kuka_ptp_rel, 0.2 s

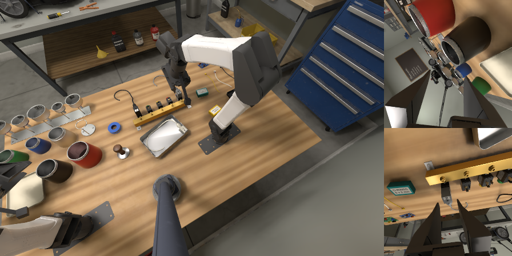R joints 10 -13 125 45 96 15, 328 -259 908, 42 -4 -91, 11 99 1, 39. L joints -48 -12 133 47 27 -29, 302 356 931, 72 -53 -45, 13 74 -66, 75. Camera -107 -36 1446, 39 -26 -88, -56 -83 0

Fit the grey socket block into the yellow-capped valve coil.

R: PTP_REL {A1 -0.26, A2 1.96, A3 2.58, A4 -4.12, A5 0.34, A6 -0.37}
